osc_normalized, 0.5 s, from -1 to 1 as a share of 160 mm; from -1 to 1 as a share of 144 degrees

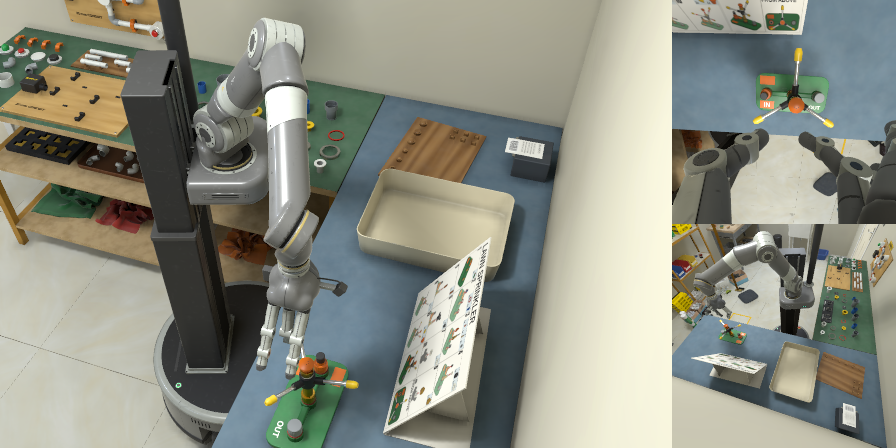R 260 -532 281, 0 0 -100, -31 -95 0, 39, tips 0 -33 176, 30 125 156, 0 30 178, -30 124 157. Base. Camera 337 -1371 1413, 0 70 -71, 100 -1 0

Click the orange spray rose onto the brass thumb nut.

done
